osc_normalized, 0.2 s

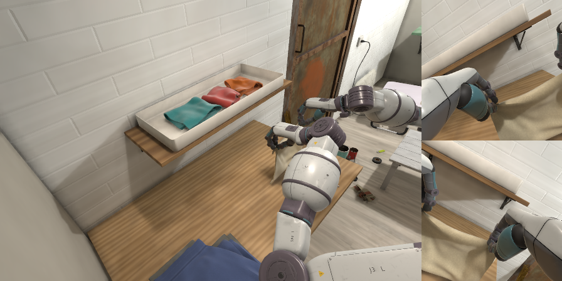R 789 1 200, 33 18 -93, 92 18 36, 0, tips 20 55 150, 28 65 154, 6 67 152. L 743 212 204, 37 1 -93, -88 -30 -36, 0, tips 24 -51 152, 34 -70 155, 7 -66 152. Base. Camera 216 791 844, 70 -37 -61, -53 -84 -11

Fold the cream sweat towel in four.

[-0.081, -0.013, -0.064, -0.003, 0.024, -0.002, 1.00, 0.000, 0.000, 0.000, 0.000, 0.000, 0.000, 0.000, 0.000, 0.000, -0.081, -0.016, -0.072, -0.004, 0.024, -0.001, 1.00, 0.000, 0.000, 0.000, 0.000, 0.000, 0.000, 0.000, 0.000, 0.000, 0.000, 0.000, 0.000]
